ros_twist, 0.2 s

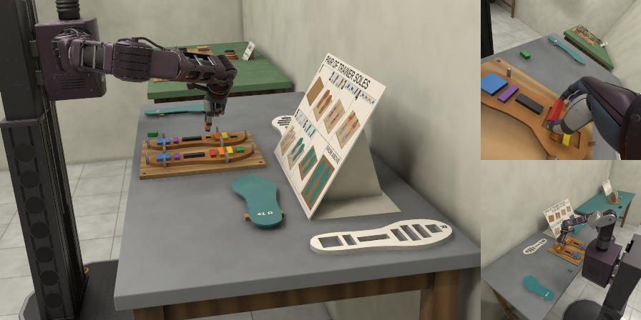R 416 -181 65, -17 1 -98, 2 100 1, 27, tips 13 11 105, 13 63 105, 5 38 53, -9 35 47, -18 35 43. Base. Camera 331 -1686 502, 11 93 -34, 99 -13 -5

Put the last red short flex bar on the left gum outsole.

twist: {linear: {x: -0.002, y: -0.006, z: -0.009}, angular: {x: -0.02, y: 0.00, z: 0.06}}
gripper: {position: 0.012}
thumb: {thumb_x: 0.000, thumb_y: 0.000, thumb_z: 0.000}
index: {index_x: 0.000, index_y: 0.000, index_z: 0.000}
middle: {middle_x: 0.000, middle_y: 0.000, middle_z: 0.000}
ring: {ring_x: 0.000, ring_y: 0.000, ring_z: 0.000}
little: {little_x: 0.000, little_y: 0.000, little_z: 0.000}
cmd_vel: {linear: {x: 0.000, y: 0.000}, angular: {z: 0.00}}
